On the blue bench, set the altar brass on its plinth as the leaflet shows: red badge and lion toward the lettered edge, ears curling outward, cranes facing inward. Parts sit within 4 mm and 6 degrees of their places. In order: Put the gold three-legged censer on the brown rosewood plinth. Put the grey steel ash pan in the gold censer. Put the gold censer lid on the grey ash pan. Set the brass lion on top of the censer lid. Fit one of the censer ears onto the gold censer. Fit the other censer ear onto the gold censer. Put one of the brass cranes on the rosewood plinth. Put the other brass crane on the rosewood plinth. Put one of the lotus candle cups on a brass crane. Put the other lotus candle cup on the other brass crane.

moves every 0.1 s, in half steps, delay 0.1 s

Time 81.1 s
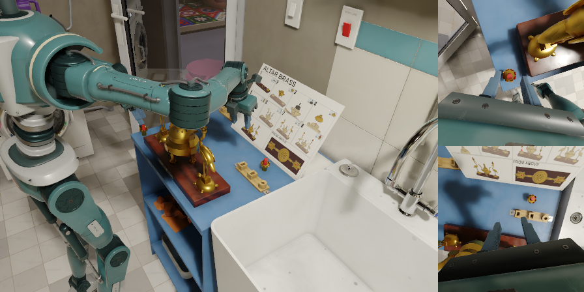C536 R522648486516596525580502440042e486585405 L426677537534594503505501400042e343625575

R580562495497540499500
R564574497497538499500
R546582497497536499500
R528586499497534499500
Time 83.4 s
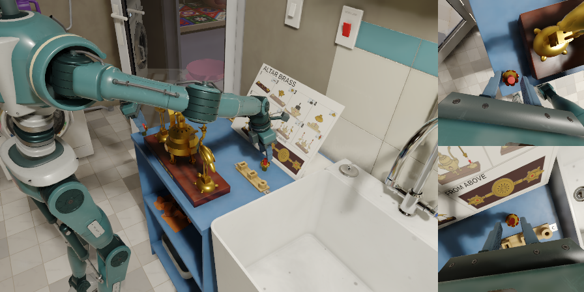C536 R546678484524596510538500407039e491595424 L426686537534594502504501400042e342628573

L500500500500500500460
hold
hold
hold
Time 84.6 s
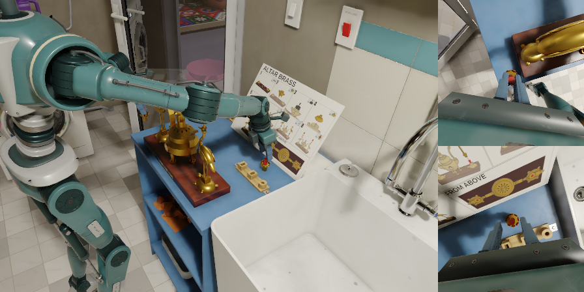C536 R546678484524596510538500407039e491595424 L430664535534594502505501400013e348622576

L529398482
L530398484
L530398484
L530396484
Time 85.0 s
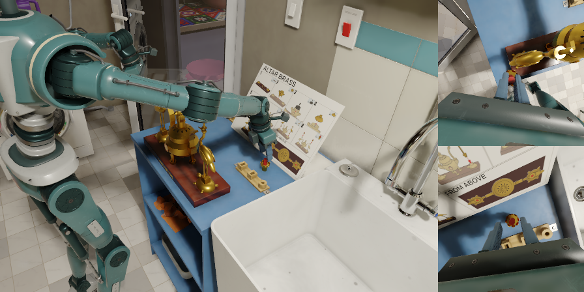C536 R546678484524596510538500407039e491595425 L436643531533594503505501400013e359612576

L530398484
L528404485
L524416485e537428496
L517438489e522436501
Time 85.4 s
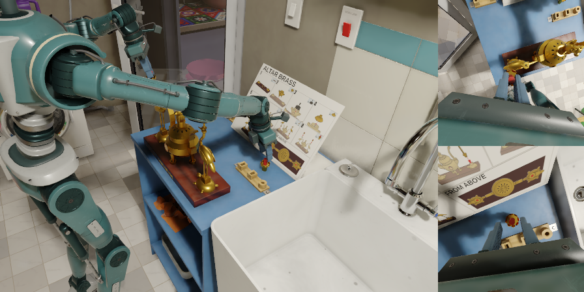C536 R546678484524596510538500407039e491595425 L441622528532595503505501400013e371601574

L510462494
L505482497
hold
hold
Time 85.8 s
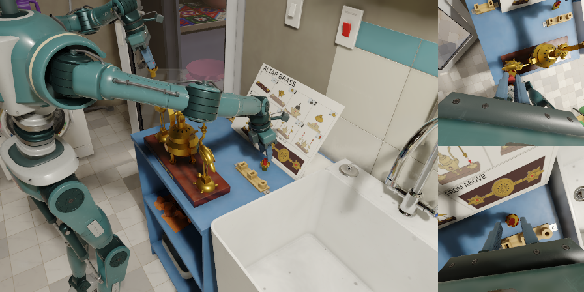C536 R546678484524596510538500407039e491595425 L443616527532595503505502400013e374592574

hold
L500500500
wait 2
R500518500 L514502489500502500500
R501534497 L527502476
R501540497 L533504470501500497500
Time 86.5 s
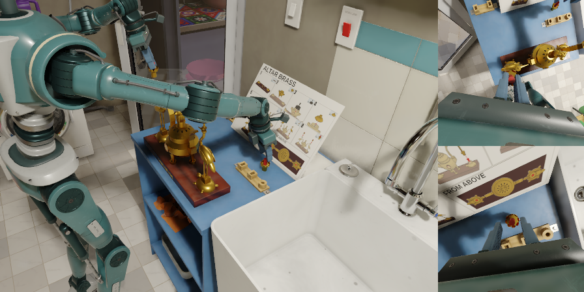C536 R546681484524596510538500407039e491595425 L445616525532595503504501400013e375592573

R502532499 L529504475501500497500
R498520501 L517502485
L506504494
L500510500
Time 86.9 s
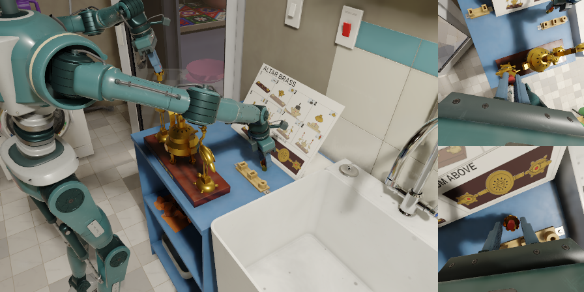C536 R546686484524596510538500407039e490598427 L450616521533594503504502400013e380591569

L498514501
L500516500
L500516500
L500516500
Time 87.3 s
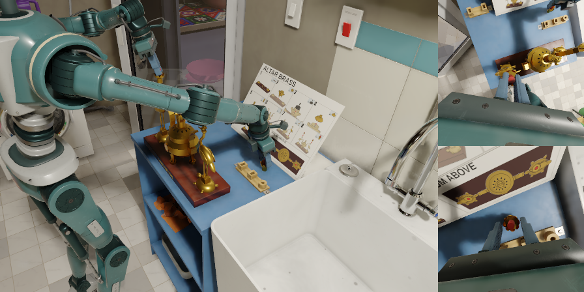C536 R546686484525596510538500407039e490598427 L450619521533594503504502400013e380593569

L501516502
L500514500
L500510500
L500506500
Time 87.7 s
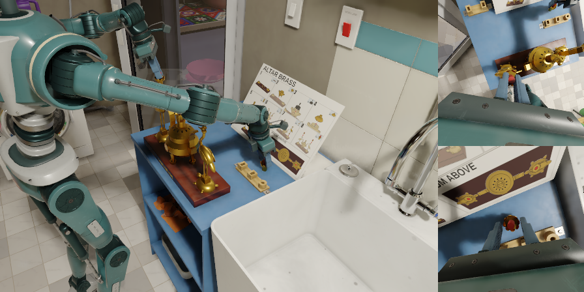C536 R546686484525596510538500407039e490598427 L450622521533594503504501400013e379595570

hold
hold
R500500500498500501461 L500504500500500500528
hold
hold
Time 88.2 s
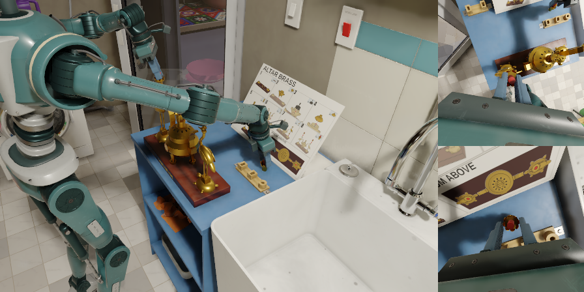C536 R546686484524597509538499407030e490598427 L450623521534594503504501400021e379595570

hold
hold
hold
R500490500 L500488500
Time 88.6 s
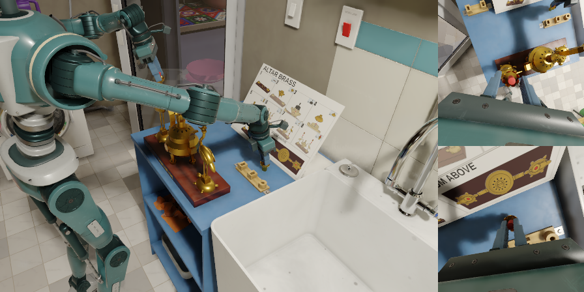C536 R546686484524597509538499407013e490598428 L450623521534594503504501400041e379595570

R500470500500498500500 L498468501
R488446496 L485458510
R469426491502496499500 L460462523
R449418482500494500500 L434478539e443476545
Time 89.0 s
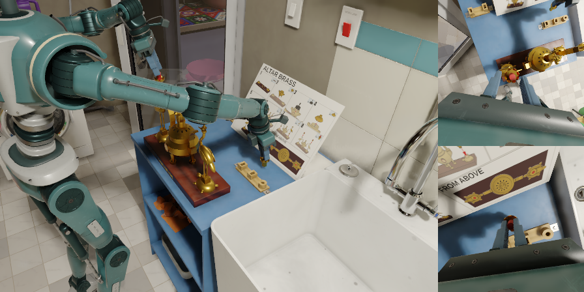C536 R545681483524597509539499408012e491596425 L449618522534594503504501400041e379592570

R438418480500494500500 L418494549501500502500e420482557
R431420477500494500500 L407506555
R429422476e480470434 L405510555499502503500
R430422478499496503500 L408508553
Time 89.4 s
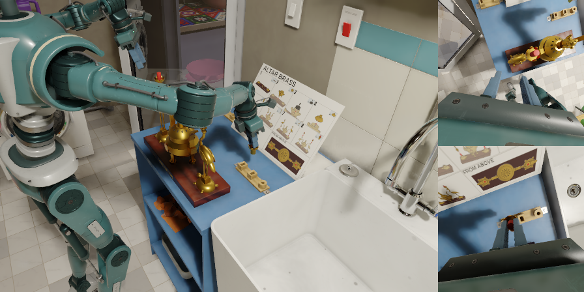C536 R531662479525596511543499410012e488588410 L430616533533594503504502400041e364590580

R430424478499494503500 L415510548
R431424477499494503500 L431510541
R430424475498494501500 L451508528
R430424475500494500500 L473504517
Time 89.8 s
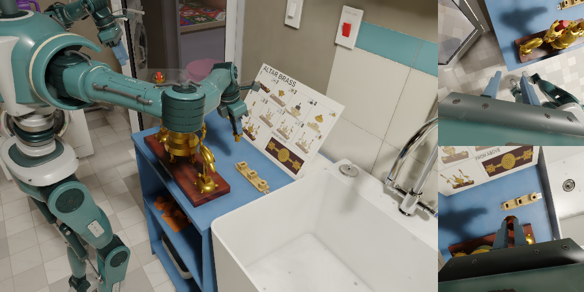C536 R517646474524596512546500411012e483584398 L414618542533594502503501400041e344592587

R429422476500494500500
R430422478499494503500 L498500501501500502500
R431424477
R434426477498496501500
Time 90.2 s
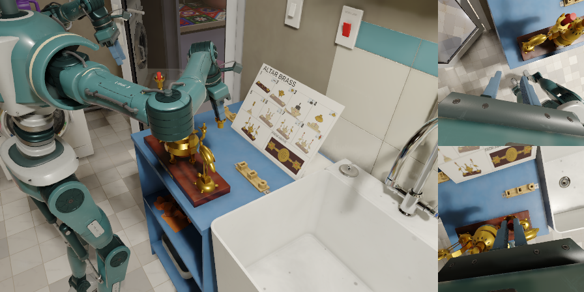C536 R504632470523596513549500413012e478582389 L412618543532595503503502400041e340593587

R438432480498494501500
R450446484
R465464489
R480480494501498502500
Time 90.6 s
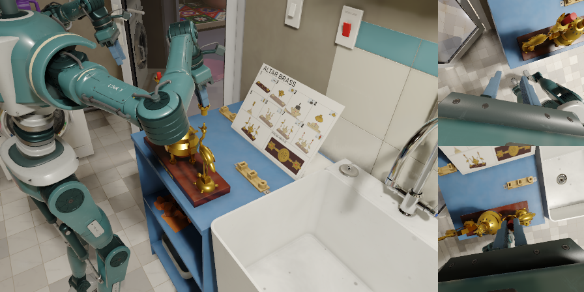C536 R491617465523596513552499415012e475582385 L412618543532595503503502400041e340593587

R491492496500498500500
R499498498
hold
hold
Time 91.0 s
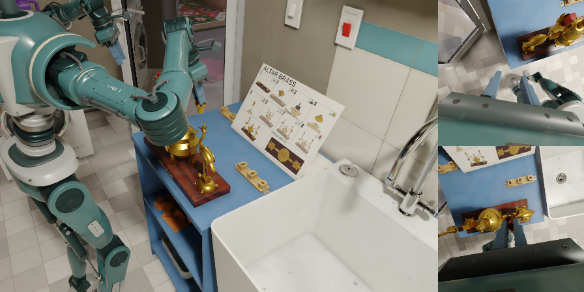C536 R489615465523596513553499415012e475581385 L412618543532595503503502400041e340593587

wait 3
R503500489
R506502475
R509504466
R511506465
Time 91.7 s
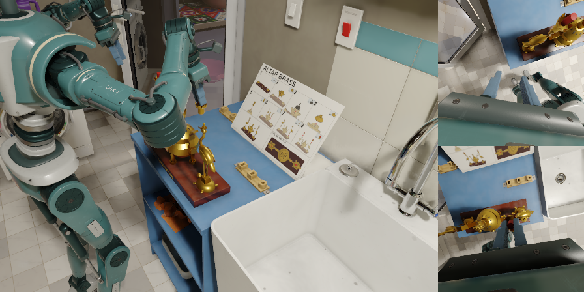C536 R489615462522597513553500415012e473582383 L412618543532595503503502400041e340593587

R510504468
R507504474
R503504486
R501504494
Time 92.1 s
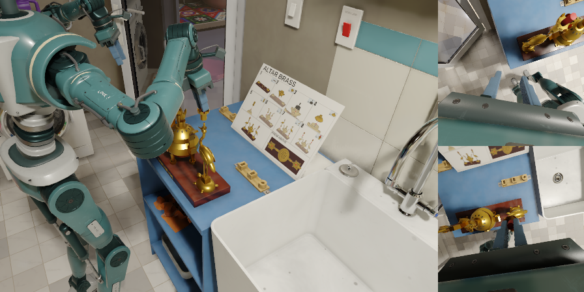C536 R491616456522597514553500415012e467584377 L412618543532595503503502400041e340593587

R500508500
R500514500
R500518500
R500516500501500502500
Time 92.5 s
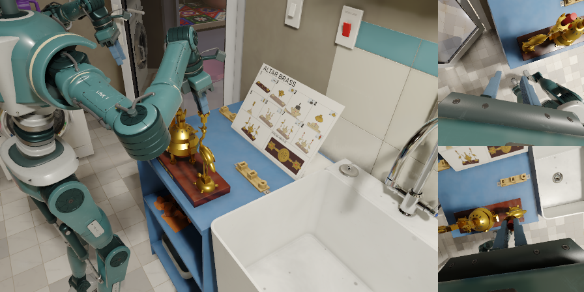C536 R491618455522597513553500415012e467584376 L412618543532595503503502400041e340593587

R500516500
R500514500
R498514501
R498510501
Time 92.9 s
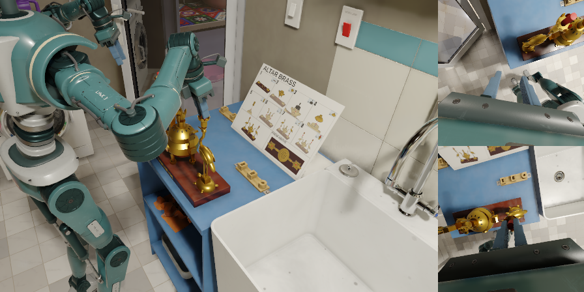C536 R492622455522597514553500415012e466584376 L412618543532595503503502400041e340593587

R500506500
hold
R500504500
hold
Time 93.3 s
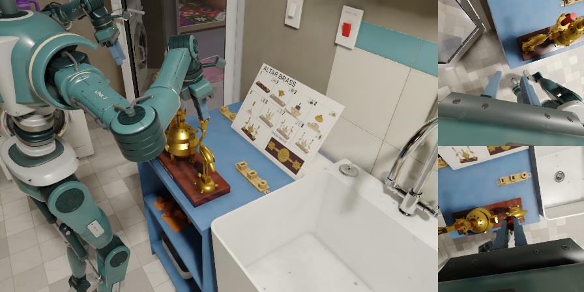C536 R491623455522597514553500415012e465584375 L412618543532595503503502400041e340593587

R500504500500500500528
hold
hold
hold
hold
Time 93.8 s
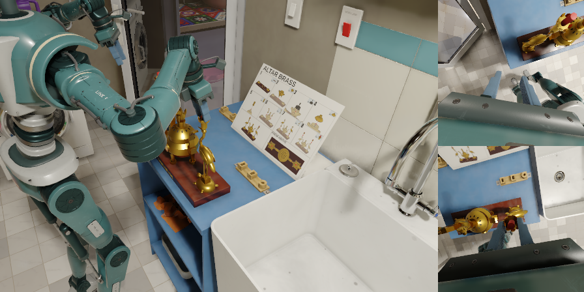C536 R491623455522597514553500415027e465584375 L412618543532595503503502400041e340593587

hold
R500496500
R500482500
R501464497
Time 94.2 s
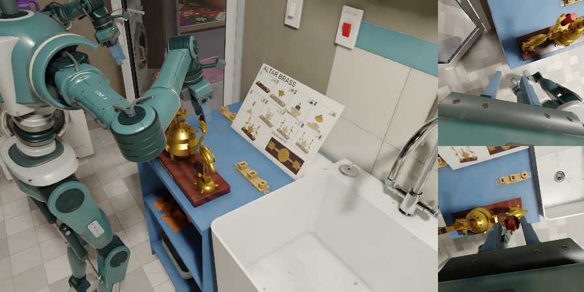C536 R491623455522597514553500415040e465584375 L412618543532595503503502400041e340593587

R499448479e492510495
R494444457e479516485
R493448432
R491456418
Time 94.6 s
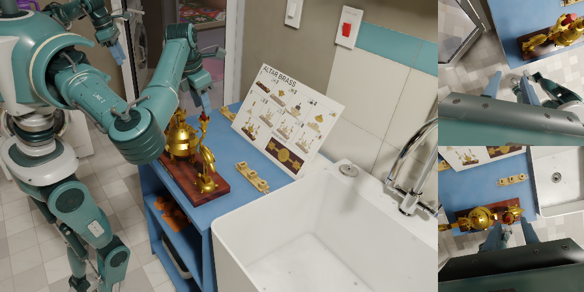C536 R491615452522597514553500415040e464586374 L412618543532595503503502400041e340593587

R491464418
R492468427e444506467
R495478447e451492471
R496486463e469492484
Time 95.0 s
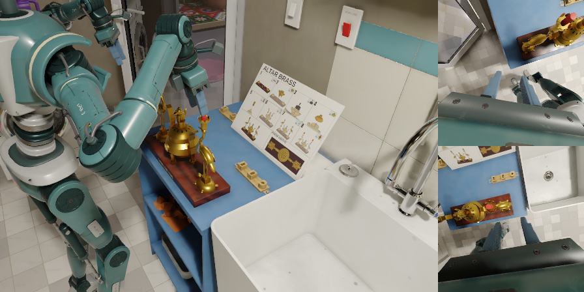C536 R489605435522596515553501415040e452589366 L412618543532595503503502400041e340593587

R498494482e487498494
Re497500499
hold
hold
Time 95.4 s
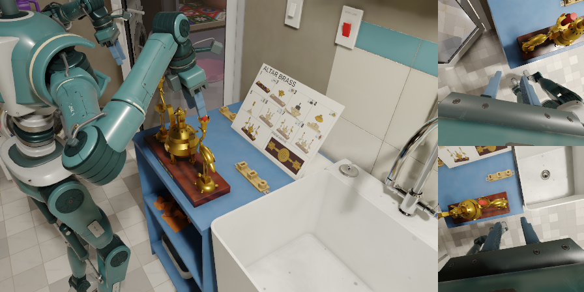C536 R488603430522597514553501415040e448589364 L412618543532595503503502400041e340593587

hold
hold
hold
hold
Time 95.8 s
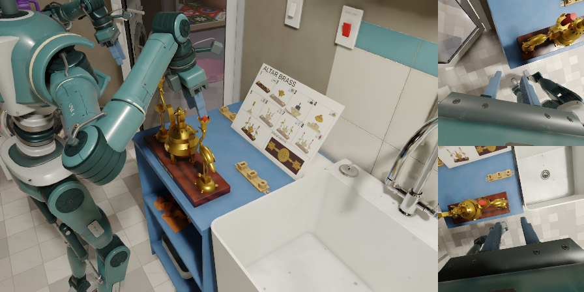C536 R488604430522597514553501415040e448589364 L412618543532595503503502400041e340593587

hold
hold
hold
hold
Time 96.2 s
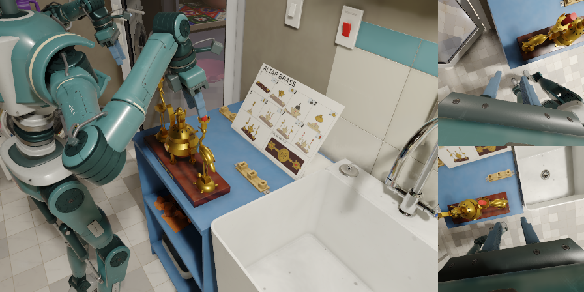C536 R488604430522597514553501415040e448589364 L412618543532595503503502400041e340593587

done
